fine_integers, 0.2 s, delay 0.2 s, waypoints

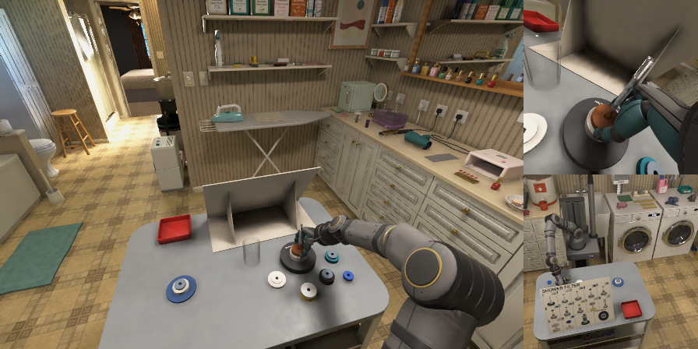R 539 -106 912, 0 34 -94, 100 -1 0, 27, tips 13 12 105, 13 67 105, 5 37 58. Base. Camera 28 138 1537, 84 -19 -51, -22 -98 0
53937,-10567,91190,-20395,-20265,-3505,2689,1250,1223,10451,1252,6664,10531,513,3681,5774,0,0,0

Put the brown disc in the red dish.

53937,-10567,91790,-20396,-20266,-3506,1267,1266,1758,10428,1320,6121,10504,513,3680,5538,21,-82,4
